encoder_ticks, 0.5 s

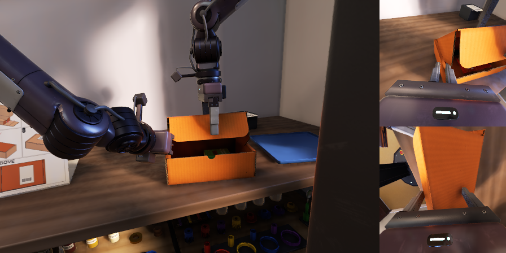R joints 81 5 -119 75 -60 3 72, 443 -5 139, -7 0 -100, 100 0 -7, 96. L joints 35 46 -114 95 49 -26 59, 416 132 92, 80 -30 -52, -35 -94 1, 13. Torso joints 945. Base. Camera -116 105 293, 96 -9 -26, -11 -99 -5
2971,2102,692,2896,1365,2080,2866,96,2442,2571,748,3126,2610,1747,2718,13,945,0,0,2048

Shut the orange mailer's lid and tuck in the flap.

2939,2115,657,2964,1438,1908,2910,96,2442,2568,750,3120,2598,1738,2721,13,944,0,0,2048
